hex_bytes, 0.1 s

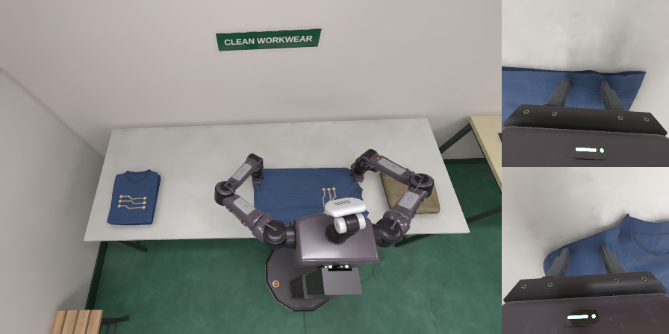R 571 1535 651, 0 100 0, 1 0 -100, 56. L -29 1537 641, 0 100 0, -1 0 100, 54. Base. Camera 1554, -4 90 44, 100 4 0

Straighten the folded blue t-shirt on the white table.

7FC8118037FD7FC7F39578007EE810800800800957800800800
